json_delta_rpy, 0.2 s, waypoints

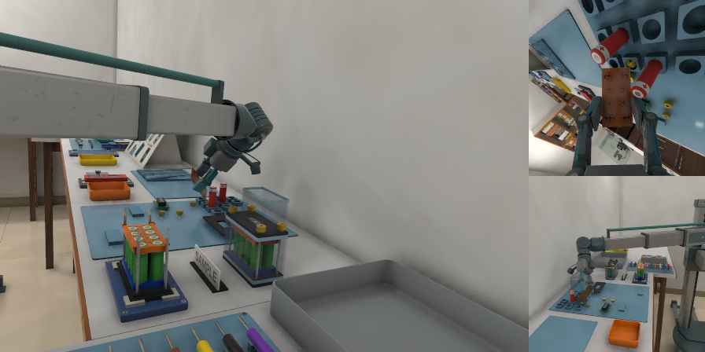R 574 -712 882, 64 28 -71, -77 31 -56, 45. Base. Camera -307 -379 1086, 84 -50 -19, -50 -86 9

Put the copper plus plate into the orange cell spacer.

{"arm": {"position": {"x": 0.2, "y": -6.0, "z": -1.1}, "rotation": {"roll": -0.2, "pitch": 0.1, "yaw": -0.1}, "grip": 0.39}, "base": {"forward": -0.6, "left": 0.0, "turn_left": 0.0}}
